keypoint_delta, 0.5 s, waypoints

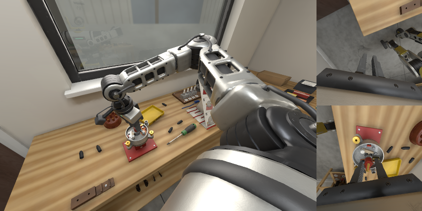R -100 351 305, 14 98 16, -78 0 63, 32. L -418 319 -93, 1 100 0, 100 -1 -7, 16. Base. Head -45 38. Camera 505, 0 61 79, 100 0 0

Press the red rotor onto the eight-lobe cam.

R434480550488502492492504480 L500500499 B500500500
